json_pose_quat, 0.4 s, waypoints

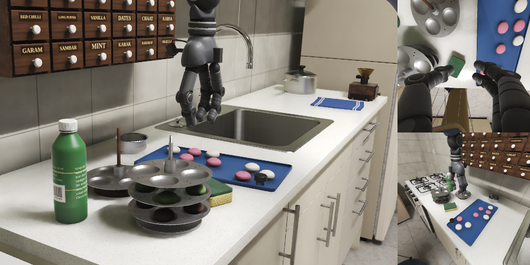R 580 -394 1084, 0 0 -100, -43 -90 0, 42, tips 0 -33 176, 15 31 178, -15 31 178. Camera 501 608 1307, 7 -96 -25, -100 -9 4
{"arm": {"position": [0.580, -0.394, 1.084], "rotation": [0.002, 0.976, -0.219, 0.001], "gripper": 0.042, "thumb": [0.000, -0.033, 0.176], "index": [0.015, 0.031, 0.178], "middle": [-0.015, 0.031, 0.178]}}

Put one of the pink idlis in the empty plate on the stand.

{"arm": {"position": [0.554, -0.523, 1.004], "rotation": [0.001, 0.961, -0.275, -0.004], "thumb": [0.000, -0.032, 0.176], "middle": [-0.015, 0.032, 0.178]}}
